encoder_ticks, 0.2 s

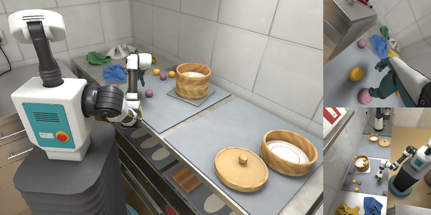R joints 37 4 115 22 -109 -31, 536 -205 111, 20 -13 -97, 75 66 6, 59, tips 15 10 124, 24 84 126, 6 84 125, -10 41 66, -22 39 59. Torso joints 378. Base. Camera -638 -423 759, 81 6 -58, 8 -100 1
2469,2093,3352,2298,804,1690,59,15,10,124,24,84,126,6,84,125,-10,41,66,-22,39,59,378,0,0,2048

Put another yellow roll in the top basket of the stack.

2389,2053,3410,2285,852,1665,60,15,10,124,24,84,126,6,84,126,-10,41,65,-21,39,59,378,0,0,2048
